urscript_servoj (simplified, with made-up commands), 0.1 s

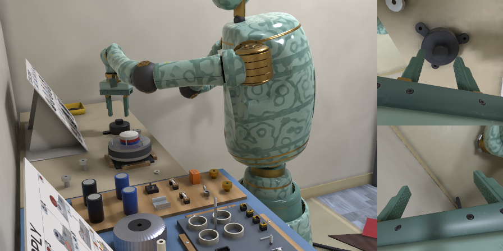R joints 57 22 123 126 83 131 -22, 34 -523 752, -2 -1 -100, 0 100 -1, 110. L joints 95 -5 -80 63 118 -118 8, 547 -63 894, 0 0 -100, 99 -14 0, 50. Torso joints 237. Base. Camera 267 1376 1328, 1 -95 -32, -100 0 -3
right: servoj([0.9990, 0.3774, 2.1431, 2.2017, 1.4536, 2.2814, -0.3863])
right: rq_move(0)
left: servoj([1.6505, -0.0834, -1.3890, 1.0924, 2.0567, -2.0671, 0.1348])
left: rq_move(139)
set_torso([0.237])
set_base([0.000, 0.000, 0.0000])

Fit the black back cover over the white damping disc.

left: servoj([1.6175, -0.0838, -1.3942, 1.0887, 2.0106, -2.0369, 0.1126])
left: rq_move(138)
set_base([0.000, 0.000, 0.0004])
